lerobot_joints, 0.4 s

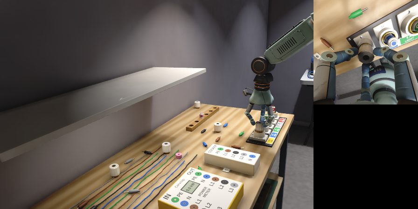R joints 11 -3 121 3 51 134, 342 -68 88, 1 0 -100, -84 -54 -1, 38, tips 0 -27 146, 22 14 146, -24 13 146. Torso joints 164. Base. Camera 96 958 514, 59 -75 -30, -80 -60 -9
{"j1.pos": 11.4, "j2.pos": -3.0, "j3.pos": 120.7, "j4.pos": 2.9, "j5.pos": 50.7, "j6.pos": 134.4, "grip.pos": 26, "thumb_x.pos": 0.0, "thumb_y.pos": -26.8, "thumb_z.pos": 146.0, "index_x.pos": 22.5, "index_y.pos": 14.1, "index_z.pos": 146.3, "middle_x.pos": -23.8, "middle_y.pos": 13.0, "middle_z.pos": 146.4, "t1.pos": 163.7, "forward.pos": 0.0, "left.pos": 0.0, "turn_left.pos": 0.0}

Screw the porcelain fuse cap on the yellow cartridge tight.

{"j1.pos": 11.8, "j2.pos": -2.9, "j3.pos": 120.5, "j4.pos": 3.6, "j5.pos": 51.2, "j6.pos": 80.0, "grip.pos": 30, "thumb_x.pos": 0.0, "thumb_y.pos": -28.3, "thumb_z.pos": 146.0, "index_x.pos": 25.6, "index_y.pos": 15.0, "index_z.pos": 146.4, "middle_x.pos": -25.2, "middle_y.pos": 14.5, "middle_z.pos": 146.4, "t1.pos": 163.7, "forward.pos": 0.0, "left.pos": -0.1, "turn_left.pos": 0.0}
